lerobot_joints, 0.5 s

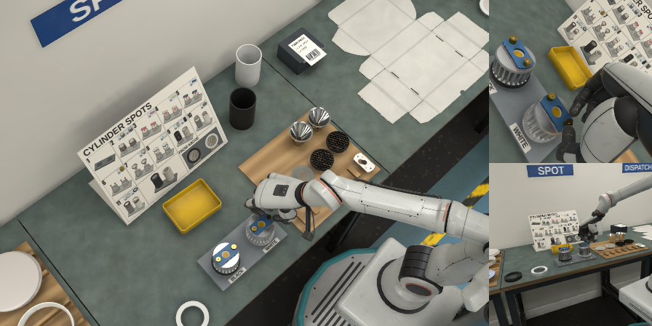R joints -18 -19 128 -8 39 -14, 484 161 91, 0 -1 -100, 94 35 -1, 7, tips 24 46 155, 25 88 157, 9 61 105, -14 57 94, -31 55 85. Torso joints 325. Base. Camera 214 678 1566, 26 -36 -89, -76 -65 4
{"j1.pos": -17.7, "j2.pos": -18.7, "j3.pos": 128.5, "j4.pos": -8.3, "j5.pos": 39.2, "j6.pos": -14.0, "grip.pos": 5, "thumb_x.pos": 23.9, "thumb_y.pos": 46.3, "thumb_z.pos": 154.9, "index_x.pos": 24.9, "index_y.pos": 87.7, "index_z.pos": 156.6, "middle_x.pos": 8.7, "middle_y.pos": 61.4, "middle_z.pos": 104.9, "ring_x.pos": -14.0, "ring_y.pos": 57.1, "ring_z.pos": 93.8, "little_x.pos": -30.6, "little_y.pos": 55.4, "little_z.pos": 84.5, "t1.pos": 325.2, "forward.pos": 0.0, "left.pos": 0.0, "turn_left.pos": 0.0}

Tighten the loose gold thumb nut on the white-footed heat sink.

{"j1.pos": -8.5, "j2.pos": -13.3, "j3.pos": 123.9, "j4.pos": 18.4, "j5.pos": 50.8, "j6.pos": -68.9, "grip.pos": 5, "thumb_x.pos": 23.9, "thumb_y.pos": 46.4, "thumb_z.pos": 154.9, "index_x.pos": 24.8, "index_y.pos": 87.1, "index_z.pos": 156.5, "middle_x.pos": 8.3, "middle_y.pos": 62.2, "middle_z.pos": 105.1, "ring_x.pos": -14.0, "ring_y.pos": 57.1, "ring_z.pos": 93.6, "little_x.pos": -30.4, "little_y.pos": 55.4, "little_z.pos": 84.3, "t1.pos": 325.2, "forward.pos": 0.0, "left.pos": 0.0, "turn_left.pos": 0.0}
